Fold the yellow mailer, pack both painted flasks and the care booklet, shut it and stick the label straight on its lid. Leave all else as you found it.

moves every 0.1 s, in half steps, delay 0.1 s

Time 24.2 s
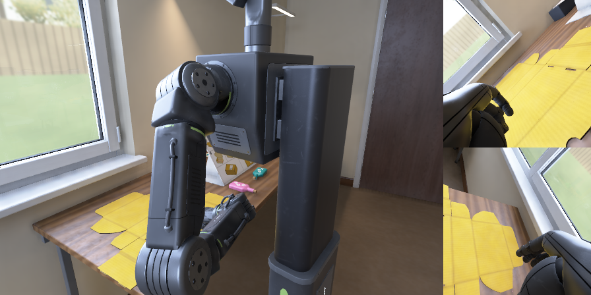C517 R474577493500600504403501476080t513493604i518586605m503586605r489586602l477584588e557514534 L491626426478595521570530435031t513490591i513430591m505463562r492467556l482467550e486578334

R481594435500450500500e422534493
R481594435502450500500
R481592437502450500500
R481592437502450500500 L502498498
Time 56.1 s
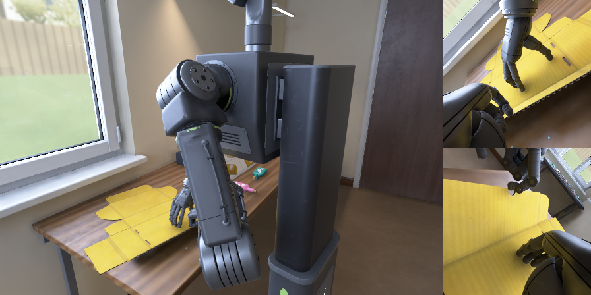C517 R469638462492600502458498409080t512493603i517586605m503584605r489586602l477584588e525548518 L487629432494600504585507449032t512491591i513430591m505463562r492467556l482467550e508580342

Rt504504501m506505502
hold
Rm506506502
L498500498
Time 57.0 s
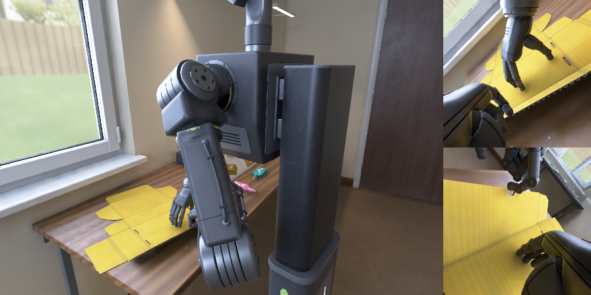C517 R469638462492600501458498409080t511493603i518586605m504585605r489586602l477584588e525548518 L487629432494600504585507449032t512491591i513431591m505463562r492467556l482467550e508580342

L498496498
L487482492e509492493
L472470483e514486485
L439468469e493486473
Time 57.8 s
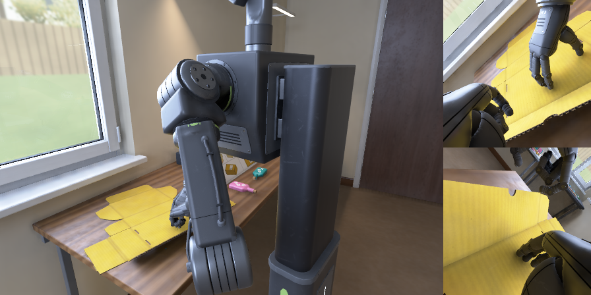C517 R469638462492600501458498409080t511493603i518586605m504586605r489586602l477584588e525548518 L472624425495600504585507448032t512491591i513431591m505463562r492467556l482467550e504577336

R502494498 L400508438
R509492489m503505500 L424528443
R516492480m502501500 L453542450
R525494473t499499501m497496500 L482540462
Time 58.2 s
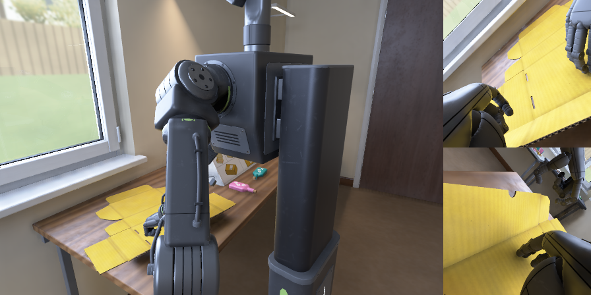C517 R470637461493600502459499409080t515496604i518586605m508592605r489586602l477584588e525547519 L455628414495600504585507448032t512491591i513431591m505463562r492467556l482467550e491572326

R530496471t498497501m496494500e494492501 L503526472e498486486
R527498477500496500500t498497500m496495500 L522512480498496502500
R524498483500490500500 L534506482498490502500
R524500487500486500500t499500500 L542502483500488500500
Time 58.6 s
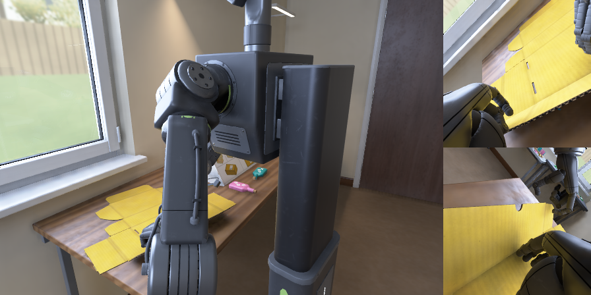C517 R473637457493600502460499408081t513493604i518586605m504586605r489586602l477584588e524546519 L456631410494600504586507449032t512491591i513431591m505463562r492467556l482467550e491570324

R523500489500486500500 L544500481500486500500e539490494
R524500487500486500500 L546500483500486500500e535488494
R521500488500486500500 L546500483500486500500e539490496
R521500488500486500500 L546500483500486500500e546488499
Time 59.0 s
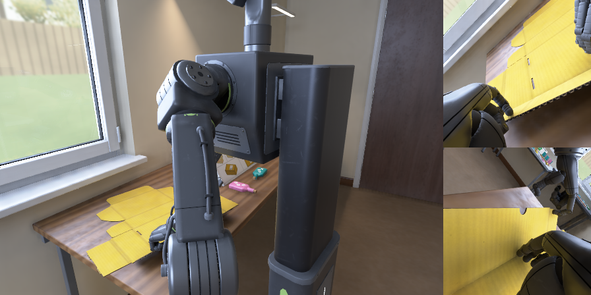C517 R477637455493600501468499405080t513493604i517586605m503586605r489586602l477584588e524545519 L464631407494600503590507457032t512491591i513431591m505463562r492467556l482467550e500568323

R521500488500486500500 L546500483500486500500e548488500
R521500488500486500500i501500500 L546500483500486500500e548486502
R521500488500484500500 L546500485500486500500e548486504
R521500488500484500500 L544500485500486500500e548484504
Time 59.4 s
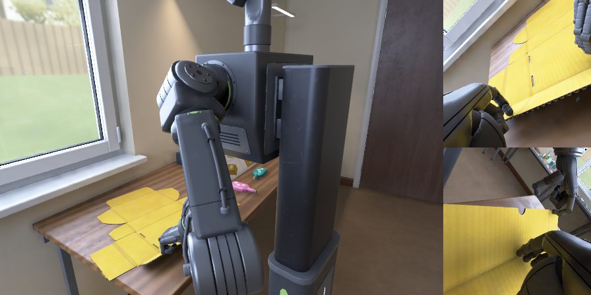C517 R481637453493600500476499403080t513493604i518586605m503586605r489586602l477584588e524546519 L472631405494600503593507465032t512491591i513431591m505463562r492467556l482467550e508566323

R519500488500486500500 L542500485500486500500e544486505
R515500492 L531500490e530490503
Le516494502
R504500498500498500500 L506502497500498500500
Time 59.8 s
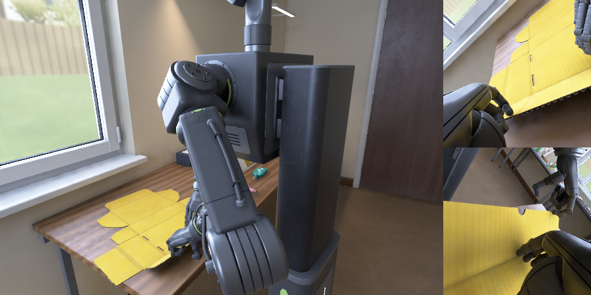C517 R483637452493600500482498402080t513493604i518586605m503586605r489586602l477584588e524546519 L477631403494600502595507471032t512491591i513431591m505463562r492467556l482467550e513563324

L502502498
hold
Li500499500
hold
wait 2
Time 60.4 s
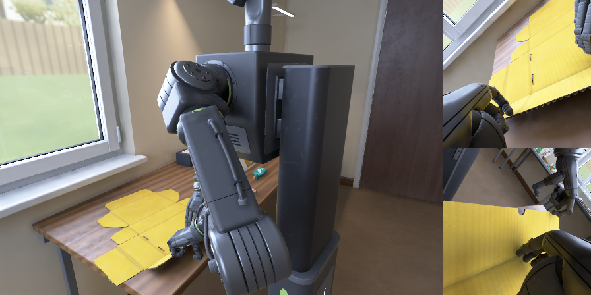C517 R483637452493600500483498402080t513493604i518586605m503586605r489586602l477584588e524546519 L477631403494600502595507471032t512491591i513430591m505463562r492467556l482467550e514563324

L502500500
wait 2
R493498507502514498500i501499500e510502503 L501492506500516502500i500501500
R486496516502530496500i501499501e521508507 L500484516502532504500
R479494524504540496500i500500501e533512510 L499478522501544506500
R477492527504544496500e539516511 L501478528503548506500
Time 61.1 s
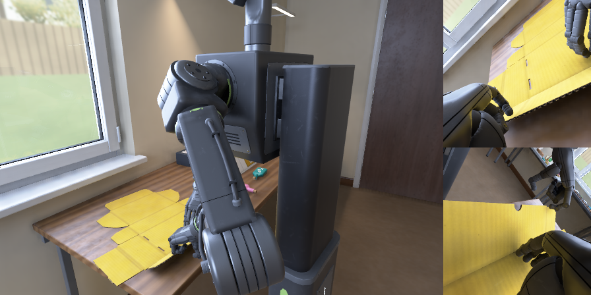C517 R481636454495600502470500405080t513493604i518586605m503586605r489586602l477584588e527547520 L477629405492600504590509458032t512491591i513431591m505463562r492467556l482467550e509563322

R474492529504546498500i499500500e541520507 L503484545507548509500
R470494533504546498500e542524505 L507494561511546513500
R461498542502546498500 L511506576514544516500
R452502549502546500500 L515518580516540518500
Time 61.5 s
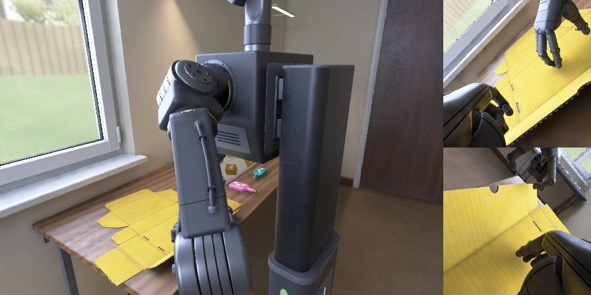C517 R476635460497600505446503416080t513493604i518585606m503586605r489586602l477584588e533550521 L478628414487599511575517436032t512491591i513431591m505463562r492467556l482467550e501566322

R452510549500542500500 L510524574515534514500
R457518539500536502500 L505526563513528512500
R473528525500524502500 L501520540
R487530511 L497508522
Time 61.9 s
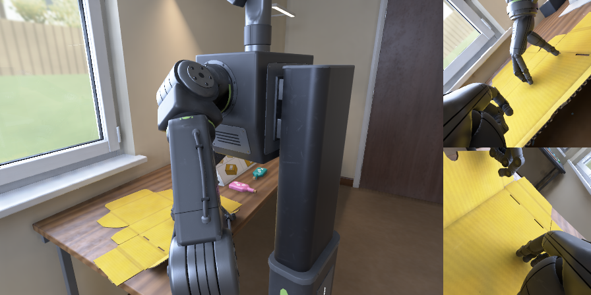C517 R469637466499600505430503428080t513493604i518585605m504586605r489586602l477584588e535553520 L479631425483597519563526426032t512491591i513431591m505463562r492467556l482467550e499571326

R497528506502504500500 L486486518502504498500
L467468528498502498500
L449462542e449526526
Rm497500503 L437466553496500496500
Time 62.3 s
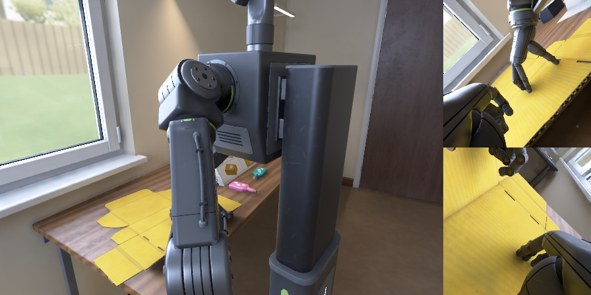C517 R469638466496600503428499430081t512492604i518586605m506585603r489586602l477584588e536555519 L475628429483596520561527425032t513492591i513431591m505463562r492467556l482467550e494574330

L431480558t500499500
Rm496501503 L429494560
Rt501501500i500500499m496501503 L433512559498500498500
Rm495501503 L444520548
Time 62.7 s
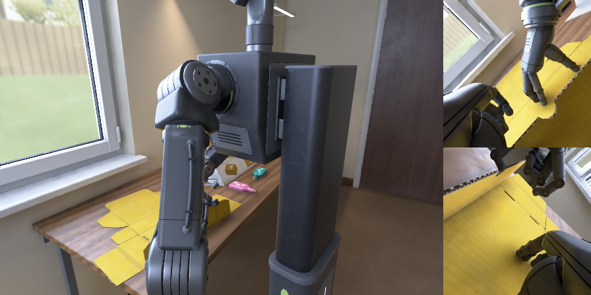C517 R469638466495600503428499430080t512492604i518585606m506585604r489586602l477584588e536555519 L465626439485597519561525425033t513492592i513431591m505463562r492467556l482467550e485580338

Rt501502501i500500499m495502504 L488506519493498495500
Ri500501499 L536492486487496490500t499497499
R499524506i500502498m494502503 L573498458482492484500e539490480
Ri500503498m494503503 L585514445478490479500
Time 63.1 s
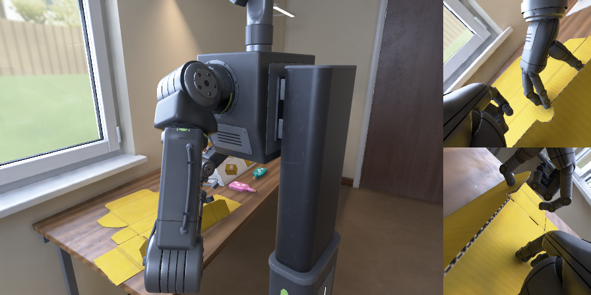C517 R469638466495600503429498430079t512492604i517583606m506584605r489586602l477584588e536555519 L467626438489598513563517425031t512490591i513431591m505463562r492467556l482467550e487581340

Ri500505497m493503503 L561520457484492484500
Rt501503501i501506497 L531514475489496491500
Ri501507496m492503502 Lt501501500
Ri500503499m492503502
